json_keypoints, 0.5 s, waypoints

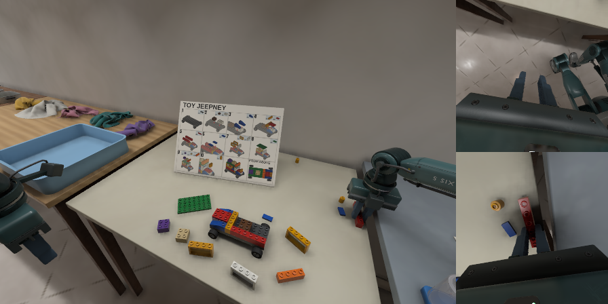R 464 -449 18, 0 0 -100, -50 -87 0, 14. L 340 326 149, 0 0 -100, -53 -85 0, 26. Base. Camera 119 -7 492, 84 -7 -53, -8 -100 0
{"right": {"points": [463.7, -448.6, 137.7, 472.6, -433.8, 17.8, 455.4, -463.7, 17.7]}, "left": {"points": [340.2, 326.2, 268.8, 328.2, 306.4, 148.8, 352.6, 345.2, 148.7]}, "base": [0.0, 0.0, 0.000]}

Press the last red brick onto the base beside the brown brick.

{"right": {"points": [458.9, -378.2, 169.8, 461.2, -368.1, 49.8, 458.1, -388.3, 49.8]}, "left": {"points": [340.0, 326.8, 269.3, 328.0, 307.0, 149.3, 352.4, 345.8, 149.2]}, "base": [0.3, 0.2, 0.000]}
